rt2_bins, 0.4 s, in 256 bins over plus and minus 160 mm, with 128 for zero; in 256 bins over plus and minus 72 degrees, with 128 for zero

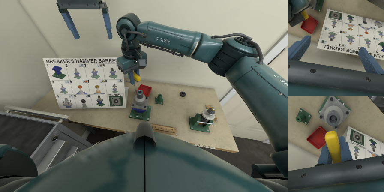R 456 46 233, 0 0 -100, -64 77 0, 17. L 499 185 407, 0 0 -100, 0 100 0, 110. Base. Head 0 50. Camera 106 0 535, 64 0 -77, 0 -100 0

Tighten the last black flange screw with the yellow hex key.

0 128 128 121 128 128 116 254 128 128 128 128 128 128 0 128 128 128 128 128
